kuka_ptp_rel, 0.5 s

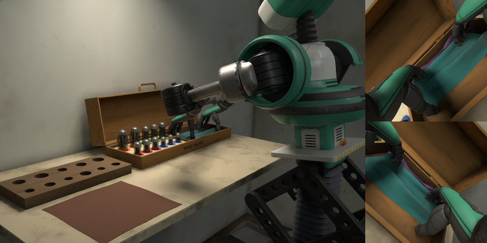R joints -58 139 33 94 68 -19 58, 590 -223 808, -1 1 -100, 96 27 0, 75, tips 15 2 125, 21 91 125, 4 92 125, -13 91 122, -27 90 109. L joints 78 16 -86 82 37 -69 68, 580 -40 810, -1 1 -100, -99 11 1, 87, tips 15 4 124, 21 -98 125, 5 -98 126, -13 -98 122, -28 -98 105. Torso joints 224. Base. Camera -425 1064 1209, 66 -72 -21, -73 -68 2

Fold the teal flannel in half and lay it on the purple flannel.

R: PTP_REL {A1 0.41, A2 1.58, A3 0.69, A4 -2.26, A5 14.06, A6 -3.05, A7 -12.52}
R: GRIP(75.0)
R: SET_middle({middle_x 1.4, middle_y 0.1, middle_z -0.2})
L: PTP_REL {A1 0.67, A2 -1.05, A3 1.30, A4 -2.41, A5 4.17, A6 -1.13, A7 -3.22}
L: GRIP(86.9)
SET_torso({t1 -0.9})
